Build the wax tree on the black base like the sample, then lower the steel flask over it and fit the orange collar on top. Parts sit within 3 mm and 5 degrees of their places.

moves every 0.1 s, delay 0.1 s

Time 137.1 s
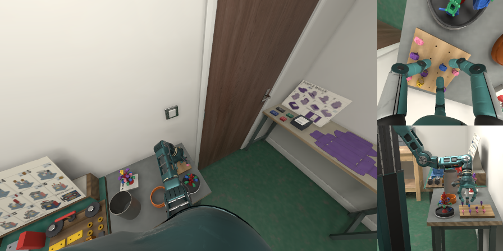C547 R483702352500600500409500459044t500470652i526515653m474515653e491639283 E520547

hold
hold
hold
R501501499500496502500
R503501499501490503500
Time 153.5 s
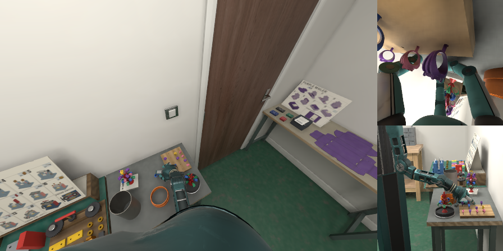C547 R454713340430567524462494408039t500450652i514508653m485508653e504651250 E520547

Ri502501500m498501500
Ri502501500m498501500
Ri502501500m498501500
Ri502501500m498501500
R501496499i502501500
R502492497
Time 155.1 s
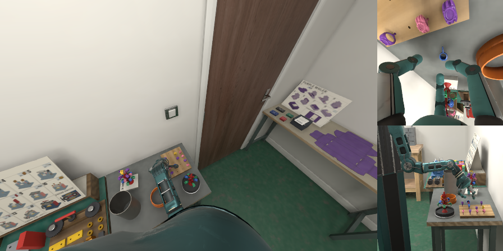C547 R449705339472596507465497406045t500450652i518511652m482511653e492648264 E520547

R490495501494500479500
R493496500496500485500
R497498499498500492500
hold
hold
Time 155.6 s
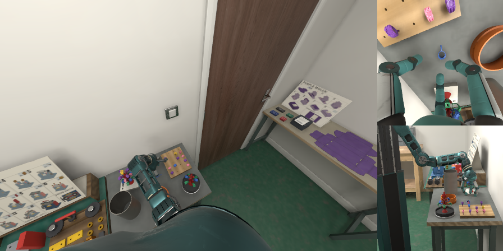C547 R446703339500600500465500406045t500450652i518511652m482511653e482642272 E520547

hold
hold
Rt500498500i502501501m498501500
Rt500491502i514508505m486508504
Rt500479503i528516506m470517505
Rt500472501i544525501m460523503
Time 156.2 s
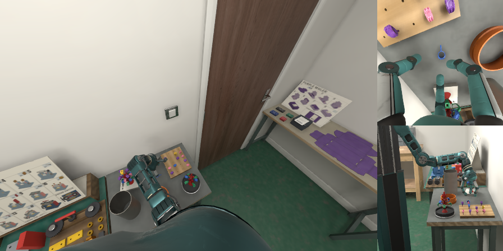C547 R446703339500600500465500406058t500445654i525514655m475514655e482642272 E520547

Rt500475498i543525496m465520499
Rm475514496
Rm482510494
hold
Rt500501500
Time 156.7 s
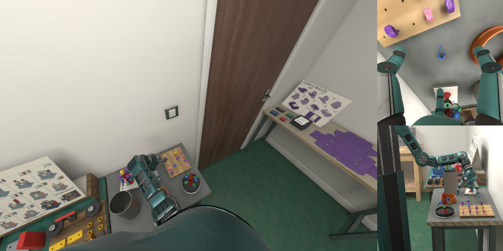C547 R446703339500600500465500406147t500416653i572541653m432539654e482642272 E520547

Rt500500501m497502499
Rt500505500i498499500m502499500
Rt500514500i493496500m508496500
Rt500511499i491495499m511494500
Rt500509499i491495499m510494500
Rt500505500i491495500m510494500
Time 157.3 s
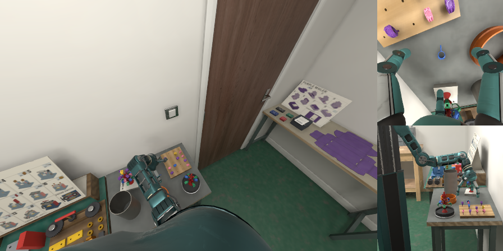C547 R446703339500600500465500406133t500428653i566538653m435538653e482642272 E520547

Rt500505500i490494500m510494500
Rt500505500i490494500m510494500
Rt500505500i490494500m510494500
Rt500507500i490494500m510494500
Rt500507500i490494500m510494500
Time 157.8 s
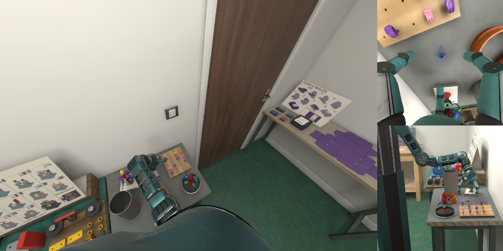C547 R446703339500600500465500406106t500435653i552530653m449529653e482642272 E520547

Rt500508500i490494500m510494499
Rt500508500i490494496m510494494
Rt500509500i490494492m510494490
Rt500509500i490494488m511494486
Rt500511496i489494487m510494489
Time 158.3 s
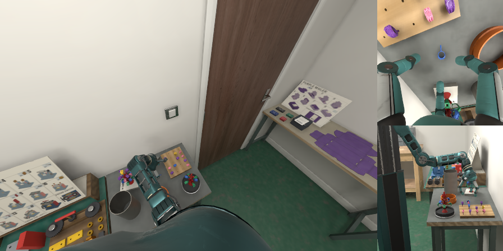C547 R446703339500600500465500406074t500447653i536521649m465520648e482642272 E520547

Rt500512491i490494491m510494493
Rt500512488i492495495m503498497
Rt500512487i498499498m503498499
Rt500511492i497499500m502499500
Rt500508496
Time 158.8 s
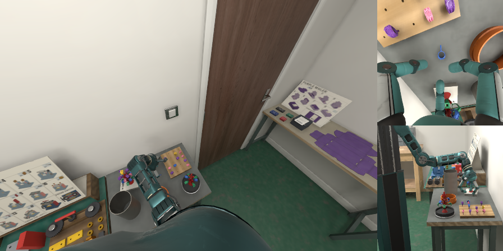C547 R446703339500600500465500406042t500467639i524514636m476514636e482642272 E520547

Rt500503501i498499499m502499499
Rt500501501i490494495m510494495
Rt500497499i499500500m501500500
Rt500502498i501501501
hold
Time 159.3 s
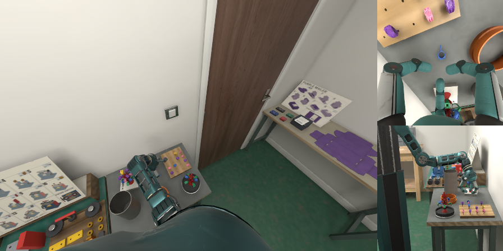C547 R446703339500600500465500406029t500472638i517510634m483510634e482642272 E520547

hold
R502505500500498500500t500502500
R504511499500495500500
R507517498500493500500
R507519498500492501500
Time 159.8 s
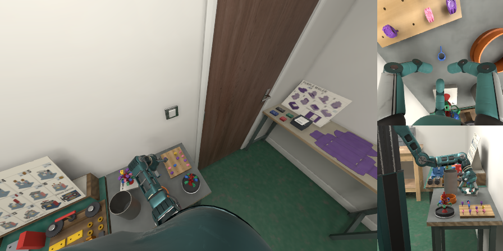C547 R446705339500600500468500405033t500475636i522512636m479512636e483643271 E520547

R505518498
R502514499500498500500
R500507500
hold
hold
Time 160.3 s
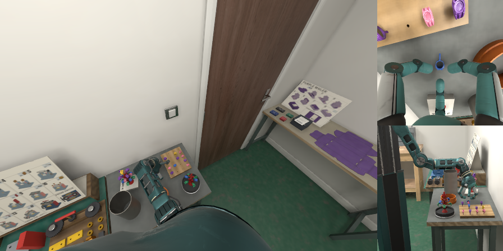C547 R448712338500600499475499403033t500475636i522512636m479512636e484644270 E520547

R500500500
hold
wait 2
R500504500
R500508500501500500500
R500511500
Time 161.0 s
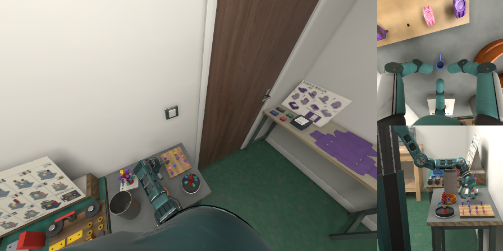C547 R448713338500600500475500403033t500475636i522512636m479512636e484644270 E520547

R500513499
R500513500
R500512500
R500509500
R500506500
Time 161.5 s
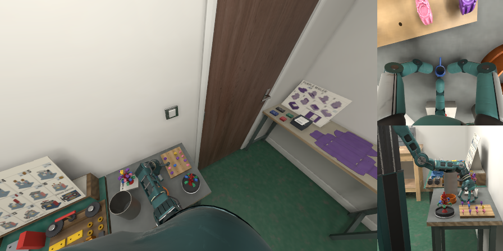C547 R448720338500600500475500403033t500475636i522512636m479512636e483643271 E520547

R500503500
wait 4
R500501500
hold
hold
Rt500503500i498499500m502499500
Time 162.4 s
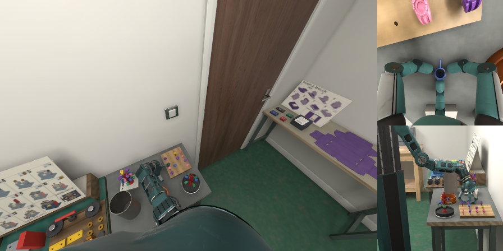C547 R448721338500600500475500403033t500475636i522513636m479512636e483643272 E520547

Rt500505500i496498500m504498500
hold
Rt500504500i496498500m504498500
Rt500503500i496498500m504498500
Rt500503500i496498500m504498500
Rt500503500i496498500m504498500
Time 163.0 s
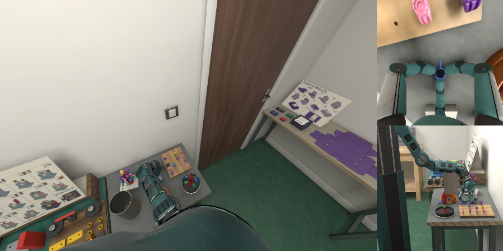C547 R448721338500600500475500403022t500481636i517510636m484509636e483643272 E520547

Rt500499499i499499499m501499499
Rt500501498i496498497m503498497
Rm504498497
Rt500503499
hold
hold
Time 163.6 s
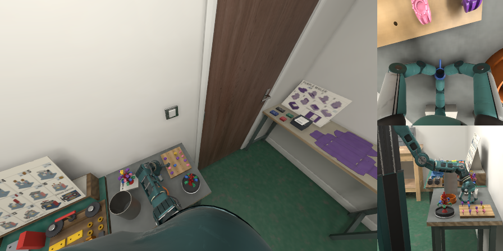C547 R448721338500600500475500403020t500481635i516509635m485509636e483643272 E520547

R500499500
R500498500
R500496500
R500494500
R500492500
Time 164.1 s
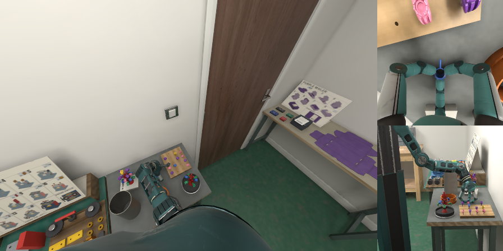C547 R448720338500600500475500403019t500482636i516509635m485509636e483643272 E520547

R500490500
R500489500
R500489500
R500491500
R500493500
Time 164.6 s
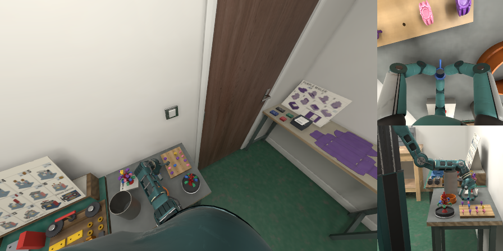C547 R448716338500600500475500403019t500482636i516509635m485509636e484644270 E520547

hold
hold
hold
hold
hold
R505496500500501503500
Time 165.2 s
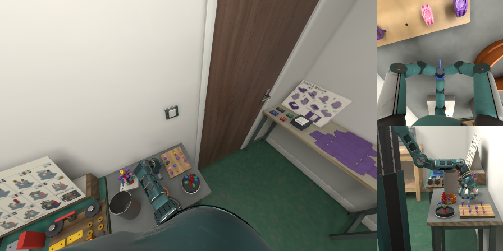C547 R448714338500600500475500403019t500482636i516509635m485509636e484644270 E520547

R511493499499502507500
R519488498499504511500
R524484497498504515500
R531478496498505520500
R537474495498507524500
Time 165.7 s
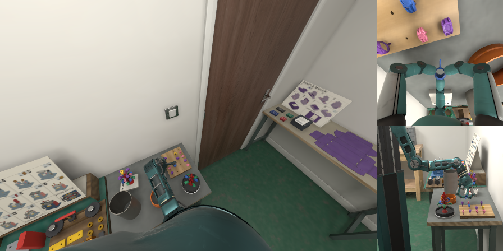C547 R456708337482598499470493405019t500482636i516509635m485509636e492647265 E520547

R542471493498509527500
R545469491498510530500
R546467490499510530500
R545466489500510530500
R545468488501510531500
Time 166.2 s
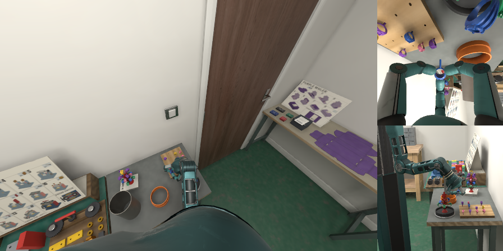C547 R476692333438578504463475410019t500482636i516509635m485509636e506651251 E520547

R544470487501511532500
R540473488500511532500
R535476490500510530500
R530480492501509526500
R526483493502507521500
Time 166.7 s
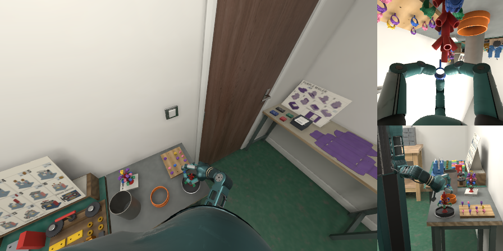C547 R496676328408535519466456417019t500482636i516509635m485509636e508651246 E520547

R519488494502505515500
R513492496502504511500
R507499498
R503504499
hold
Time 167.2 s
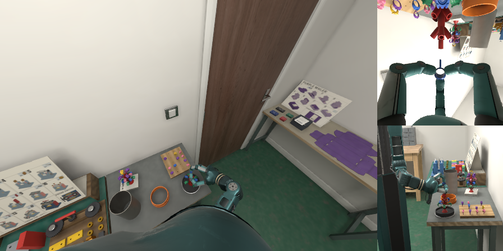C547 R504672326405514527469452418019t500482636i516509635m485509636e510651246 E520547

hold
hold
Ri497497499m503497498
R500500500500500501500
Ri497497499m503497498
Ri497497498m503497498
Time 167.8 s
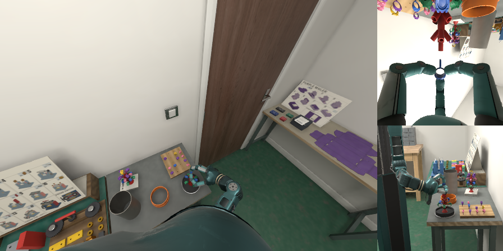C547 R504672326405514527470452418019t500482636i516509636m485509636e510651246 E520547

Ri497497498m503497498
R500501500500500499500i497497498m503497498
R500505500499500497500i497497498m503497498
R499509499498499496500t500503498i497497498m503497498
R499510499i497497498m503497498
R500508500i497497498m503497498
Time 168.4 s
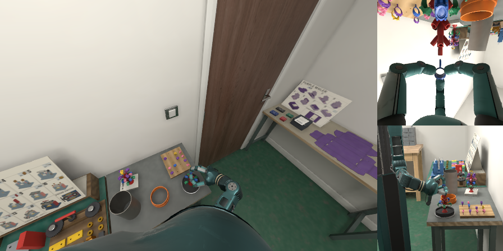C547 R504675325405518526468451418019t500482636i516509636m485509636e510651246 E520547

R501507501500501499500i497497498m503497498
R500506501t500502499i497497498m503497498
R500504500500500500500i497497498m503497498
R500501499i497497498m503497499
Ri497497498m503497499
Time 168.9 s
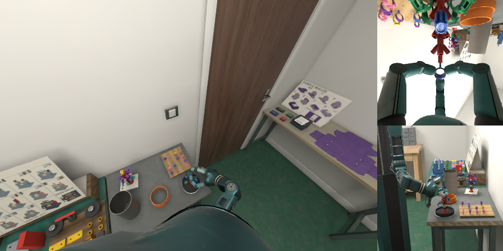C547 R504678326405518526468452419019t500482636i516509636m485509636e510651246 E520547

Ri497497498m503497498
Ri497497498m503497498
R500500500i497497498m503497498
Ri497497498m503497498
R500502500i497497498m503497498
R500503500i497497498m503497498
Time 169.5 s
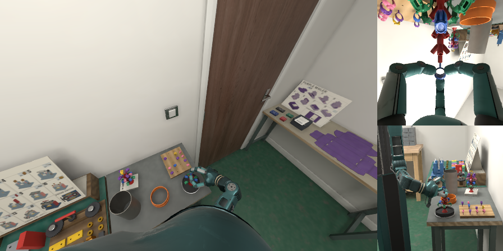C547 R504678325405518526468452419019t500482636i516509636m485509636e510651246 E520547

Ri497497498m503497498
R500501500i497497498m503497498
Ri497497498m503497498
Ri497497498m503497498
Rt500502499i498497498m502497498
Rt500501500i499499500m501499500
Rt500499500i501500500m499500500
Rt500498500i501501500m499501500
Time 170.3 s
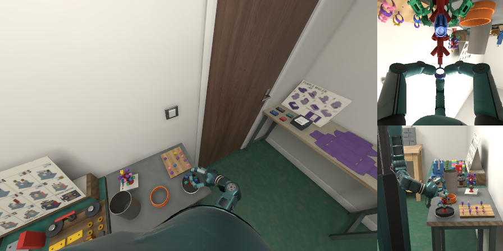C547 R504679325405518526468452419019t500482636i516509636m485509636e510651246 E520547

Rt500498500i502501500m498501500
Rt500497500i502501500m498501500
Rt500498500
Rm498501500
hold
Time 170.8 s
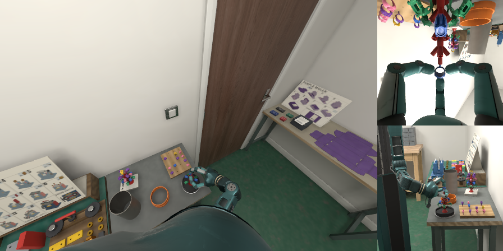C547 R504679325405518526468452419026t500478636i518511637m482510637e510651246 E520547

hold
R502499500t500501500m501500500
R503499499
R505498499
R507497498
R510496498
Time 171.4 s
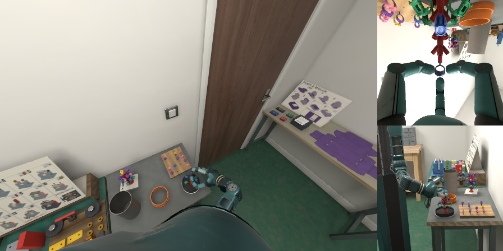C547 R505678325405518526468452419025t500479636i518511637m482510636e510651247 E520547

R511496497
R511496496500500499500
R511497497500499498500
R507497499499497495500
R502498500499495492500
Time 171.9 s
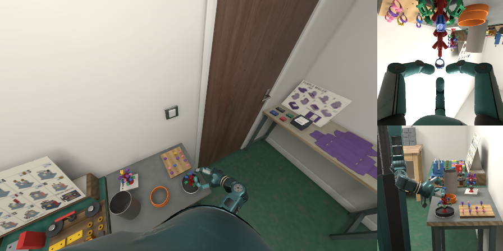C547 R511676324406520526468452418025t500479636i518511637m482510636e512651248 E520547

R498497501499494488500
R498497502499493484500
R497495503499491480500
R496493504498490476500
R495491506498488470500
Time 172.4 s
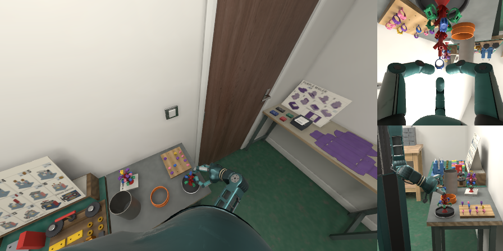C547 R510675324412546513466460415025t500479636i518511637m482510636e513651250 E520547

R494490507497486465500
R493490507497485463500
R492490506497485463500
R492491505498486466500
R493492504498488469500
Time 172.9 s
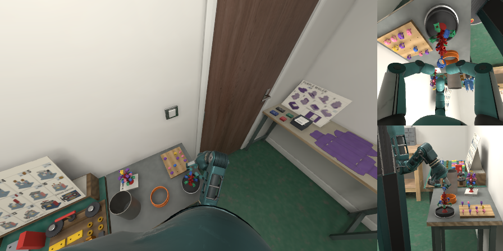C547 R508672326455589493468476408025t500479636i519511637m482510636e512650259 E520547

R494494503498490473500
R495495502498492478500
R497496502499494485500
R498498501499496490500
R500499501499498495500
